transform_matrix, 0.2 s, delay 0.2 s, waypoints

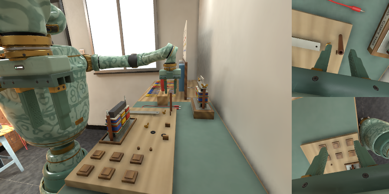R 421 -366 236, 0 0 -100, -100 -1 0, 57. L 613 200 144, 1 0 -100, 100 1 1, 38. Base. Camera 665 -562 348, -24 93 -29, 97 23 -7
right matrix: 0.005 -1.000 0.002 0.421 -1.000 -0.005 0.004 -0.366 -0.004 -0.002 -1.000 0.236; gripper: 0.057
left matrix: -0.011 1.000 0.007 0.613 1.000 0.011 -0.005 0.200 -0.005 0.007 -1.000 0.144; gripper: 0.038
base: 0.000 0.000 0.000

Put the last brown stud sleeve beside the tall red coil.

right matrix: 0.003 -1.000 0.001 0.421 -1.000 -0.003 0.006 -0.366 -0.006 -0.001 -1.000 0.236
left matrix: -0.002 1.000 -0.001 0.614 1.000 0.002 -0.002 0.200 -0.002 -0.001 -1.000 0.127
